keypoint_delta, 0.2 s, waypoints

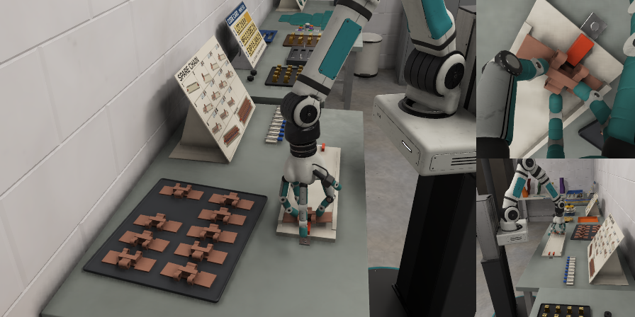R 157 661 907, 11 99 -8, -85 14 51, 40, tips 0 -27 147, 101 -33 138, 19 24 147, -15 21 146, -106 -35 135. Base. Camera 703, -1 50 87, 100 2 0

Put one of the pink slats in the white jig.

R510504498470507511495497496t500504498i500500500m497496498r499500500l500500500
